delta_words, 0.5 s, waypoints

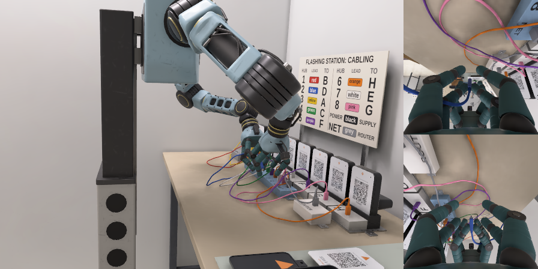R 208 281 1004, -8 90 42, -98 1 -20, 39, tips 19 -28 131, 19 27 131, -19 27 131, -19 -27 131. L 196 286 1066, 14 72 -68, 98 -1 20, 17, tips 19 17 131, 19 -17 131, -19 -11 130, -19 7 131. Base. Camera 407, 1 18 98, 100 -3 0

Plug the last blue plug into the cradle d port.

R right 96 up 3 away 122 tipaway 4 cw 13 close 1t500500500i500500500m500500499r500500500 L right 27 up 36 away 93 tipaway 10 ccw 29 tipleft 14 close 1t500500499i500500500m500539471r500461469 B500500500
